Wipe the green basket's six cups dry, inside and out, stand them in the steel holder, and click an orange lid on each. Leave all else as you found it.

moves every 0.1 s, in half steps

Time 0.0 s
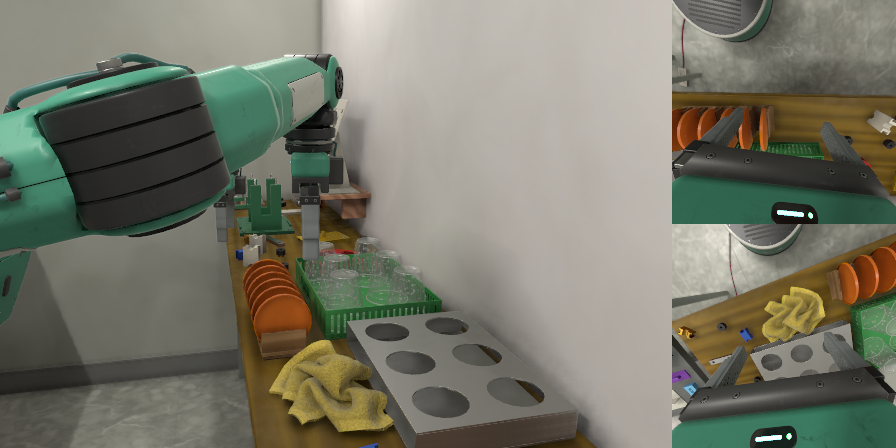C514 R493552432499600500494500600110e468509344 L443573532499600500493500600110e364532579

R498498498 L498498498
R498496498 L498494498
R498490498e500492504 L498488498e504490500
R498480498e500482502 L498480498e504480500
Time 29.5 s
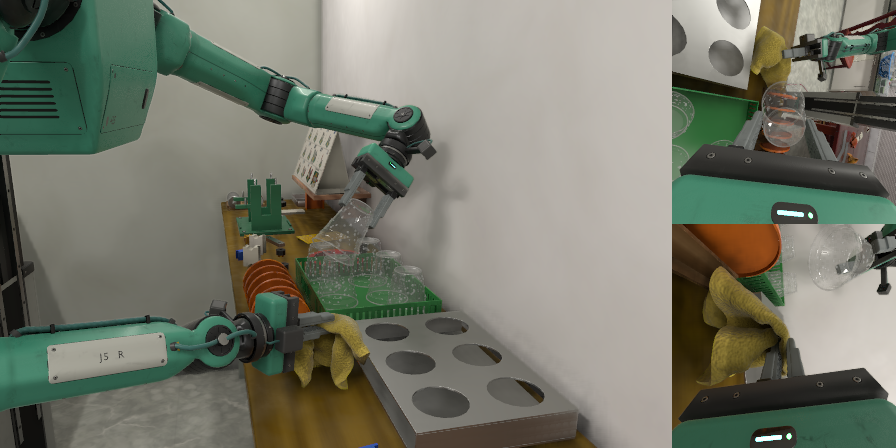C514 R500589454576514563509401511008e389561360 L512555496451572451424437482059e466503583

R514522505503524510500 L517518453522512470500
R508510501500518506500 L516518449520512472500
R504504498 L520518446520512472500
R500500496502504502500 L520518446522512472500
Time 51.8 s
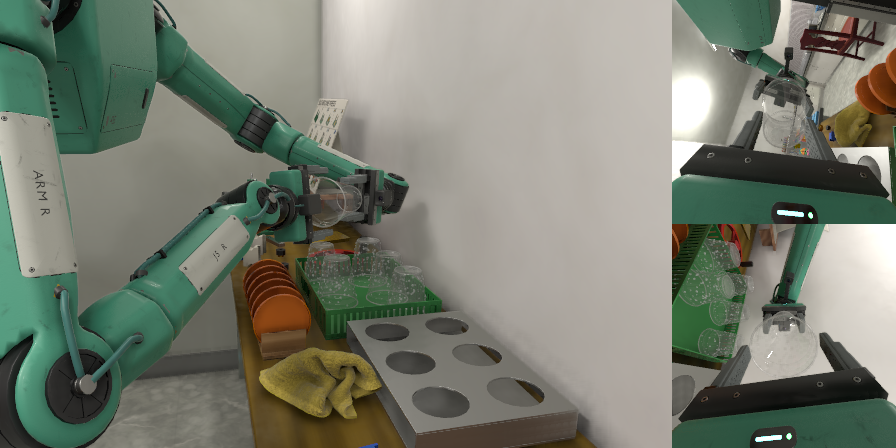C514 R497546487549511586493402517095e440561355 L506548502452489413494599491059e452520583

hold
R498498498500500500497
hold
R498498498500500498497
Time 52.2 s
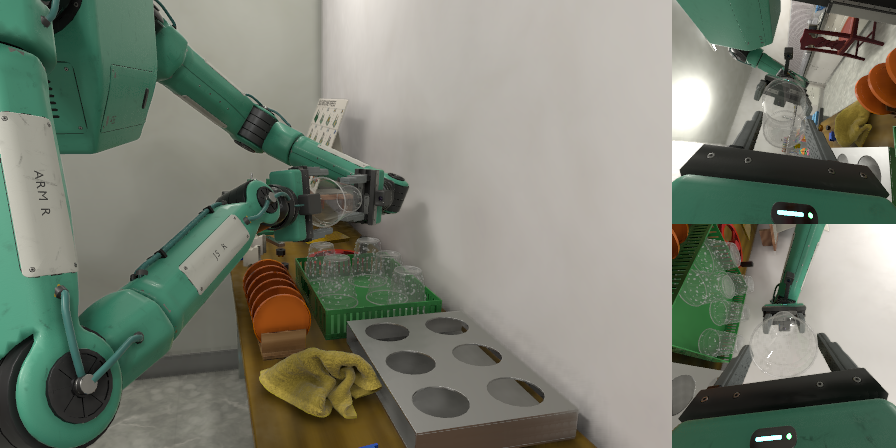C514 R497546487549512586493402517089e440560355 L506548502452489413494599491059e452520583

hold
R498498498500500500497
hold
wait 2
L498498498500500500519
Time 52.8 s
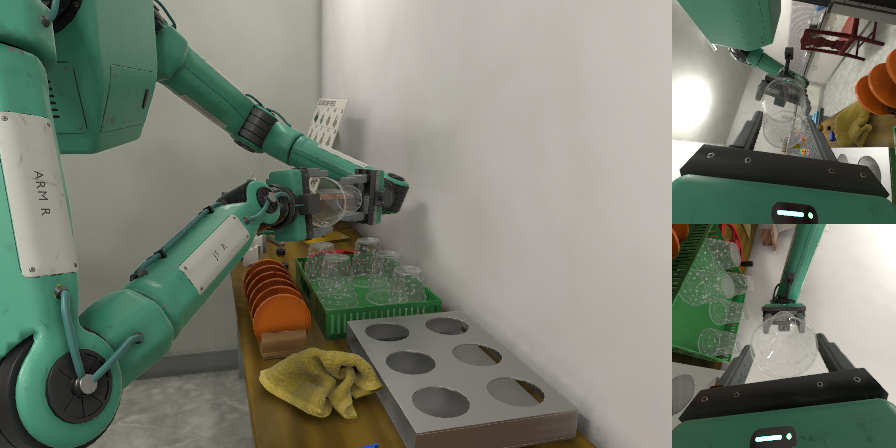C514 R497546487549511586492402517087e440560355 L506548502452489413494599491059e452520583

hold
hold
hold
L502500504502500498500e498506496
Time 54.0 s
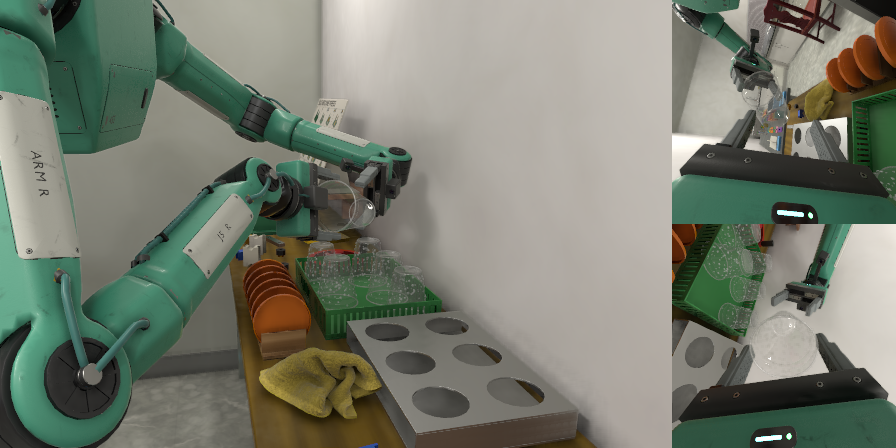C514 R503547473555531578501407536088e448554345 L514552504461524411500596526078e452513588

R555504458467512510500 L518510497536488493500
R555502456467514510500 L516510499536488493500
R553502454467514508500 L516510499535490491500
R553502454467512510500 L518510499536490493500
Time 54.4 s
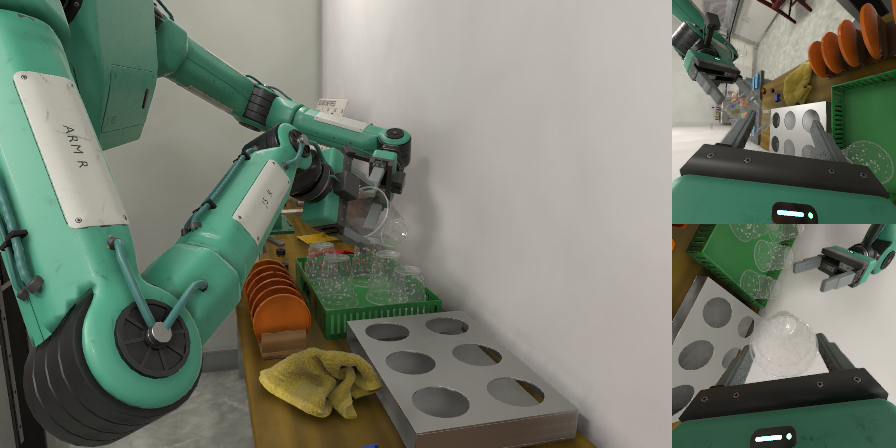C514 R515548464559553561512419558088e462548345 L518555504471550418501586551078e453507590

R557502452465512513500 L520512499534490494500
R559504452467510512500 L520516501534490494500
R559506450467508514500e563456505 L520518503536490493500
R558504448467504518500 L520520503536490493500
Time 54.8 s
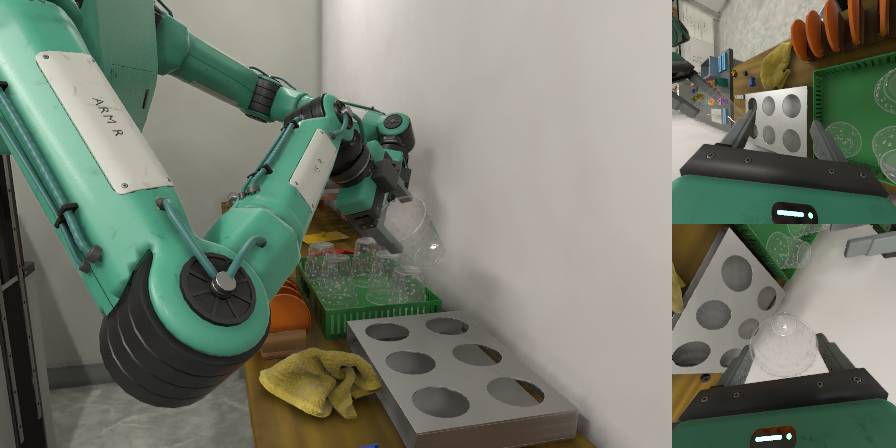C514 R529549453556572540524439575088e475539346 L523559505479571433500569572078e457502590

R560504446470500522500 L522522502534488494500e529476490
R560506448472496526500 L522524504534490494500
R558506448476494528500 L523526506536490493500
R555506450478492528500 L523528508536490493500
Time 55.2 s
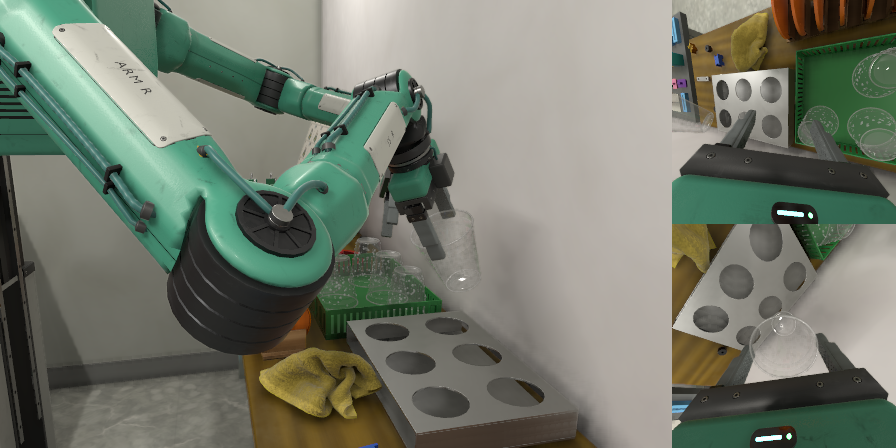C514 R543551441540588524532462587088e486529347 L528565506487587452496548588078e463497588

R555506450478490528500 L523528508535490491500
R555504450480490530500 L523530508536490493500
R553504450480490530500 L525530508534490494500
R553512452480490530500 L525530508534490494500
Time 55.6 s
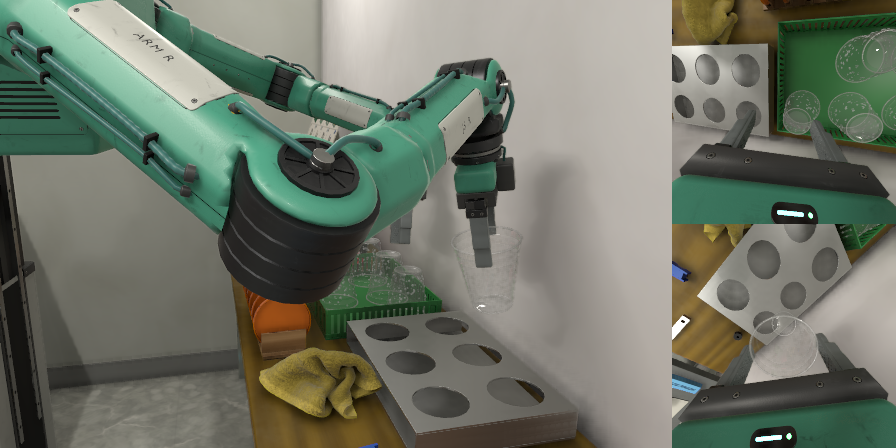C514 R555553430517598511531484594088e495520350 L534572508495597477491523597078e470495582

R553524452480490528500 L523528508534490494500
R539548461483492521500 L519522507530490494500
R520578478491496511500 L513514507522494494500
R505582492496498504500e495518518 L504506504512498497500e519494481
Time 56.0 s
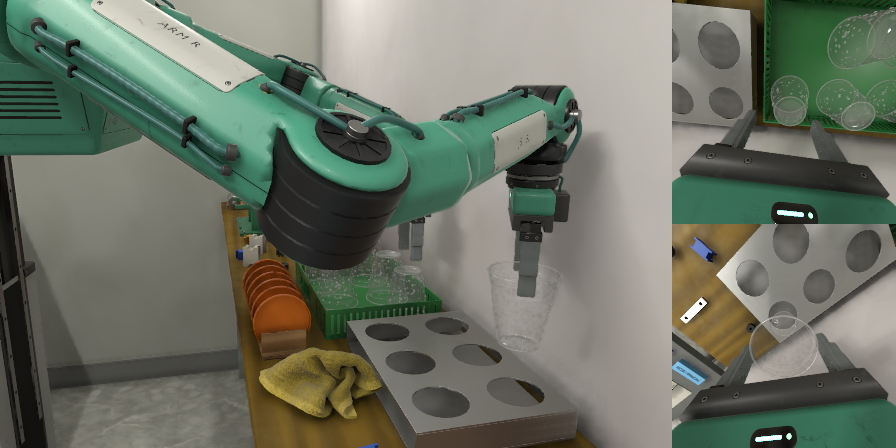C514 R564564422500600501526499596088e499518356 L539577510500600498485502599078e477495576

R498562496e495514510
R496536500 L498498498
hold
hold
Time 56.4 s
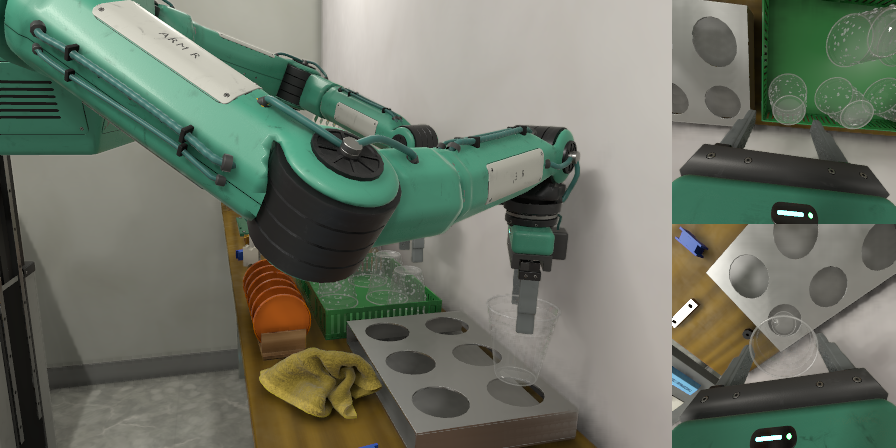C514 R564573422500600500526500597088e498520357 L539578510500600500485500599078e478494575

R498498500
L498498500
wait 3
R498496500
hold
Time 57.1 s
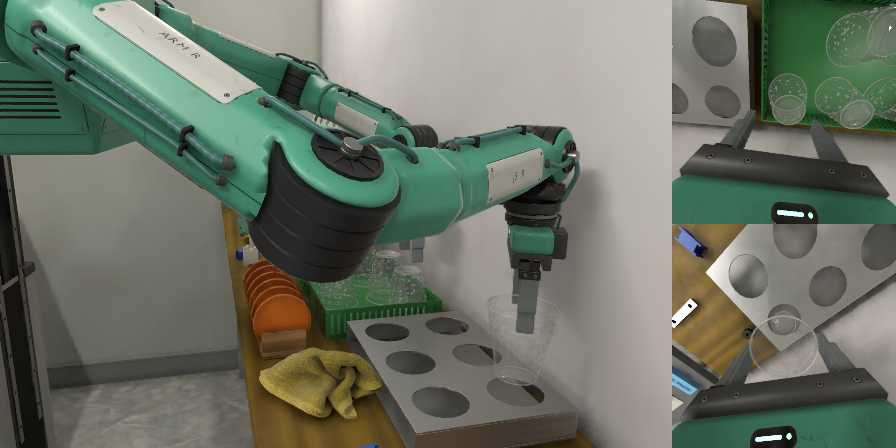C514 R564573422500600500526500597088e498520357 L539578510500600500485500599078e478494575

hold
hold
R498512498 L494514502
R498528498 L492534507500500500497
R496546500 L495550508
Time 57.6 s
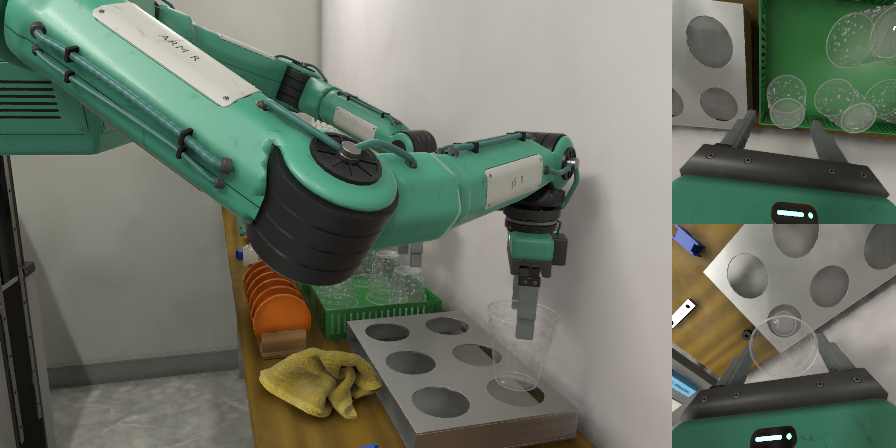C514 R564576422500600500526500597088e498521358 L538582511500600500485500599075e477496575

R498556500 L496552506500500500497
R498554498 L494542502
R498544498 L496524500500500498497
R498526500 L498510500
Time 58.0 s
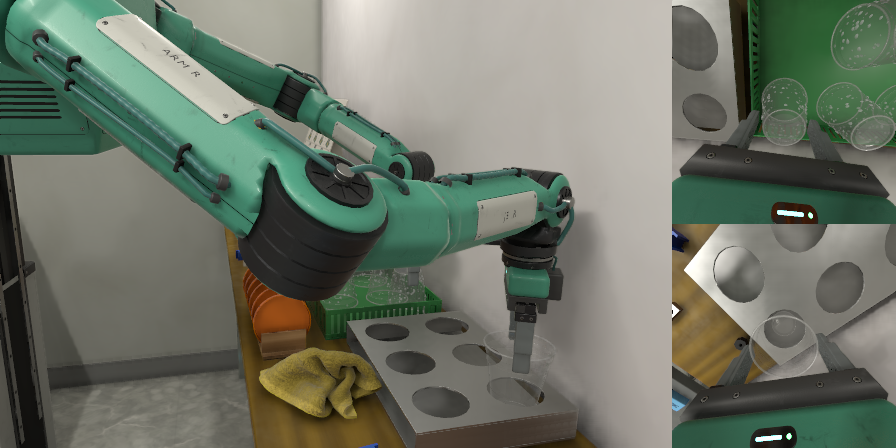C514 R564587422499600500526500597088e496525360 L538590512500600500485500599069e477501573

R498510500500500498517 L498500500500498500497
R498502498
R498502498 L498498500502500500497
hold
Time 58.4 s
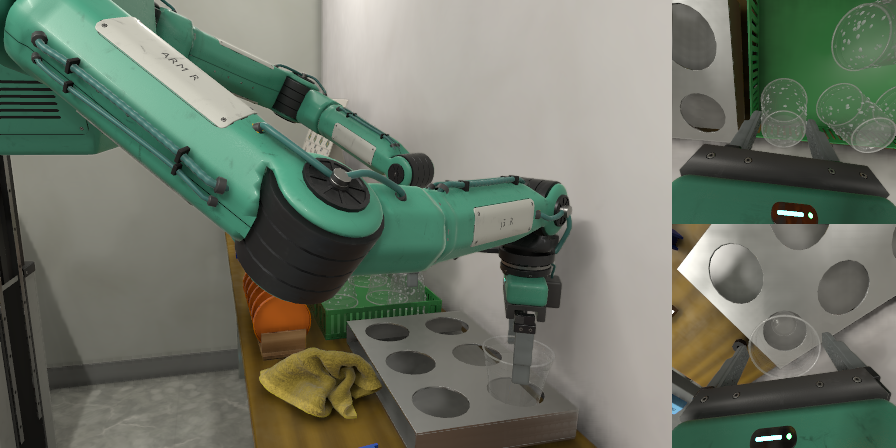C514 R564590422500600500526500596105e495526361 L538591512500600500484500599063e477501573

L498498498500500500497
hold
R498494498 L498498500500500500497
R498480498
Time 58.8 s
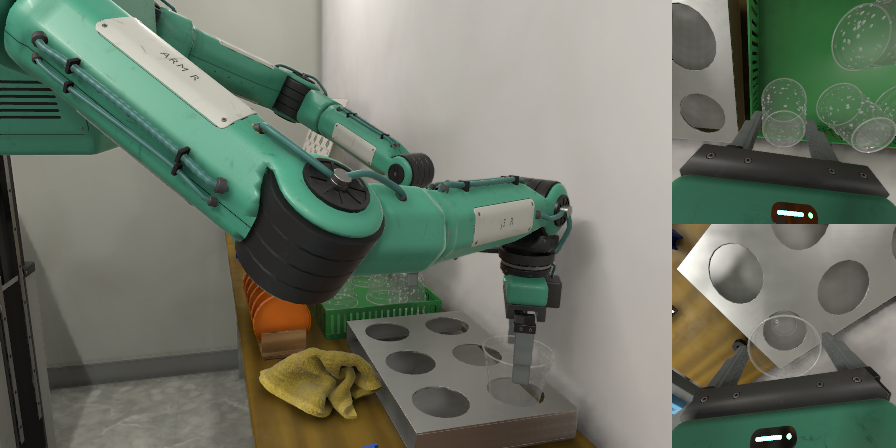C514 R564590422500600500526500597105e495526360 L538591512500600500484500599061e477501573

R496462500500500500497 L498498498500500500497
R480440505500496500500
R461430509500492500497e502482476
R431456515500488500500e492496471 L498498500500500498497
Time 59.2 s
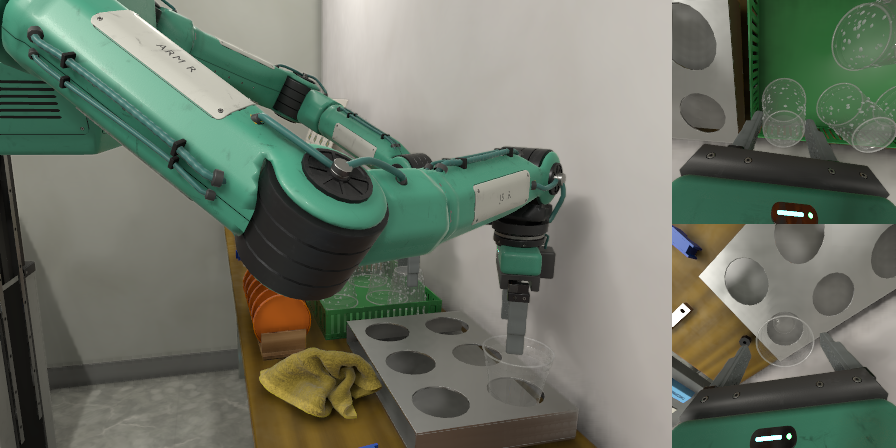C514 R562580423500600500524500597099e496523356 L538591512500600500484500599059e477501573

R405490521500484500497e478514474
R395506524500482502500e472522476
R395508524500482502497 L498494500
R396508526500482500500 L498480500
